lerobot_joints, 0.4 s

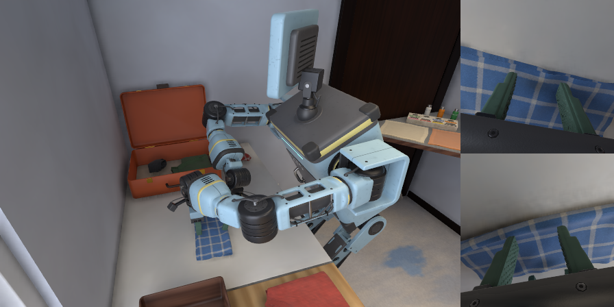R joints 130 6 -115 109 74 -69 111, 442 11 33, 29 -2 -96, 7 100 0, 50. L joints 115 9 -97 77 87 -81 -114, 542 5 32, 0 0 -100, -5 -100 0, 50. Torso joints 369. Base. Camera 583 745 773, -20 -84 -50, -97 26 -3
{"right_j1.pos": 129.7, "right_j2.pos": 6.4, "right_j3.pos": -115.3, "right_j4.pos": 109.5, "right_j5.pos": 74.0, "right_j6.pos": -69.4, "right_j7.pos": 111.2, "right_grip.pos": 45, "left_j1.pos": 114.6, "left_j2.pos": 9.4, "left_j3.pos": -96.6, "left_j4.pos": 77.3, "left_j5.pos": 86.5, "left_j6.pos": -81.5, "left_j7.pos": -114.5, "left_grip.pos": 46, "t1.pos": 369.3, "forward.pos": 0.0, "left.pos": 0.0, "turn_left.pos": 0.0}

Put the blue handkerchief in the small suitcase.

{"right_j1.pos": 127.3, "right_j2.pos": 5.7, "right_j3.pos": -116.9, "right_j4.pos": 108.2, "right_j5.pos": 71.2, "right_j6.pos": -68.8, "right_j7.pos": 112.1, "right_grip.pos": 45, "left_j1.pos": 112.5, "left_j2.pos": 8.9, "left_j3.pos": -97.4, "left_j4.pos": 75.9, "left_j5.pos": 85.0, "left_j6.pos": -79.9, "left_j7.pos": -115.1, "left_grip.pos": 46, "t1.pos": 369.2, "forward.pos": 0.0, "left.pos": 0.0, "turn_left.pos": 0.0}
